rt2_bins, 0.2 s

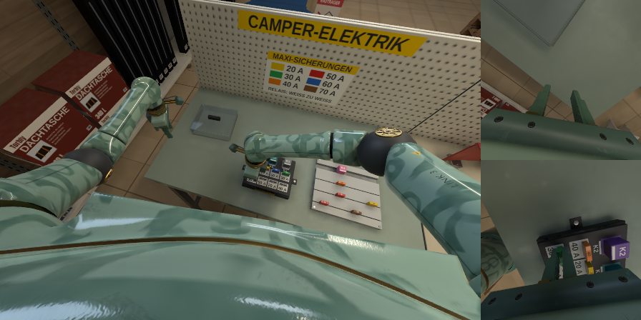R 362 10 48, 0 1 -100, 99 -13 0, 8. L 481 384 96, 0 0 -100, -93 -37 0, 40. Base. Camera 82 11 685, 47 8 -88, 17 -99 0

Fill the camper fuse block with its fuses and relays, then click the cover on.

0 128 128 128 128 127 128 255 128 128 128 128 128 128 162 128 128 128
